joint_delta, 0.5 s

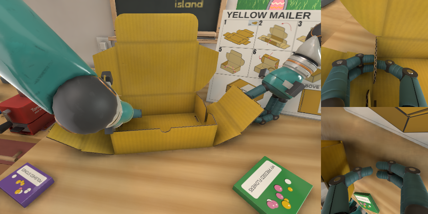R joints 70 56 -70 63 117 -65 93, 545 -237 15, -6 52 -85, 9 -85 -52, 6, tips 0 -12 130, 12 11 131, -12 11 131. L joints 101 33 -124 105 -159 71 48, 546 111 20, 78 8 -62, 10 -99 0, 0, tips 0 8 129, 12 -7 130, -12 -7 130. Torso joints 460. Base. Head 0 32. Camera 196 0 268, 85 0 -53, 0 -100 0

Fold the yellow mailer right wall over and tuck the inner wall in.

R435536560612528630522513t500493500i500506500m500506500 L489489495493484522512500t500487490i500511492m500511493 B500500500
